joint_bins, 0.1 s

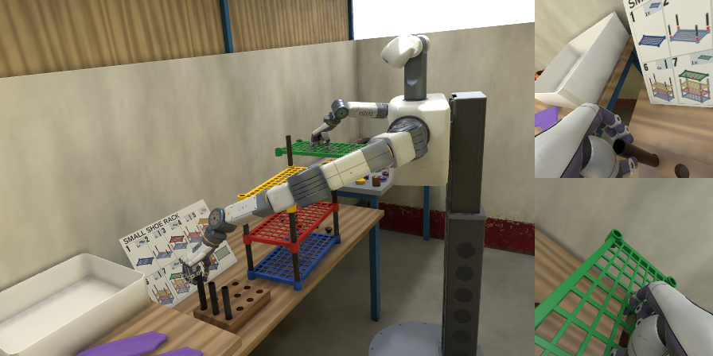R joints -5 82 11 119 60 -72 46, 481 -449 352, 0 0 -100, 96 -28 0, 33, tips 15 13 124, 16 76 125, 6 45 62, -10 43 56, -22 42 51. L joints 77 45 -104 56 60 -41 62, 707 447 157, 0 0 -100, -88 -48 0, 16, tips 15 -28 124, 24 -60 125, 6 -59 126, -10 -40 65, -21 -39 59. Torso joints 706. Base. Camera 50 1474 848, 33 -89 -30, -94 -32 -10

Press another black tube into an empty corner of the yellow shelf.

129 129 127 128 129 128 128 47 128 128 128 128 128 128 128 128 128 128 128 128 128 128 128 137 134 128 141 129 120 126 0 128 128 128 128 128 128 128 129 128 128 128 128 128 128 128 127 128 128 128
